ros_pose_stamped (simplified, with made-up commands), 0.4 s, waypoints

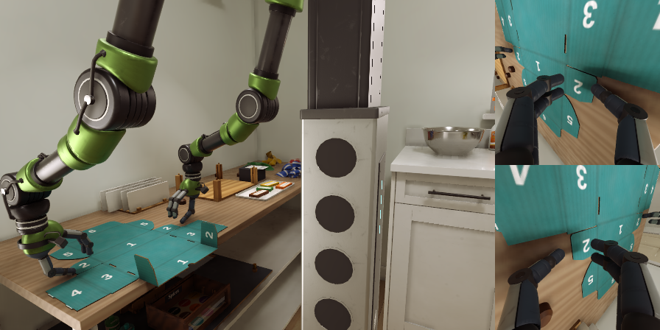R 497 -197 32, 5 64 -77, 6 76 64, 39, tips 0 -28 145, 12 28 147, -12 28 147. L 524 166 33, -4 -64 -77, 6 77 -64, 40, tips 0 29 145, 12 -28 147, -12 -28 147. Base. Camera -219 609 407, 46 -87 -18, -88 -47 -3
right_pose: {position: {x: 0.4973, y: -0.1971, z: 0.0321}, orientation: {x: 0.035, y: 0.939, z: 0.342, w: 0.012}}
right_gripper: {position: 0.0388}
right_thumb: {thumb_x: 0.0000, thumb_y: -0.0280, thumb_z: 0.1453}
right_index: {index_x: 0.0115, index_y: 0.0278, index_z: 0.1468}
right_middle: {middle_x: -0.0115, middle_y: 0.0278, middle_z: 0.1465}
left_pose: {position: {x: 0.5244, y: 0.1657, z: 0.0329}, orientation: {x: -0.034, y: -0.940, z: 0.338, w: 0.010}}
left_gripper: {position: 0.0400}
left_thumb: {thumb_x: 0.0000, thumb_y: 0.0292, thumb_z: 0.1454}
left_index: {index_x: 0.0115, index_y: -0.0279, index_z: 0.1466}
left_middle: {middle_x: -0.0115, middle_y: -0.0279, middle_z: 0.1466}
base: {forward: 0.0000, left: 0.0000, turn_left: 0.000}

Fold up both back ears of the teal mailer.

right_pose: {position: {x: 0.4974, y: -0.1967, z: 0.0311}, orientation: {x: 0.034, y: 0.939, z: 0.343, w: 0.012}}
right_gripper: {position: 0.0454}
right_thumb: {thumb_x: 0.0000, thumb_y: -0.0351, thumb_z: 0.1463}
right_index: {index_x: 0.0115, index_y: 0.0285, index_z: 0.1466}
right_middle: {middle_x: -0.0115, middle_y: 0.0273, middle_z: 0.1462}
left_pose: {position: {x: 0.5219, y: 0.1483, z: 0.0304}, orientation: {x: -0.033, y: -0.939, z: 0.342, w: 0.011}}
left_gripper: {position: 0.0441}
left_thumb: {thumb_x: 0.0000, thumb_y: 0.0335, thumb_z: 0.1464}
left_index: {index_x: 0.0115, index_y: -0.0280, index_z: 0.1472}
left_middle: {middle_x: -0.0115, middle_y: -0.0280, middle_z: 0.1472}
base: {forward: 0.0000, left: -0.0001, turn_left: 0.000}
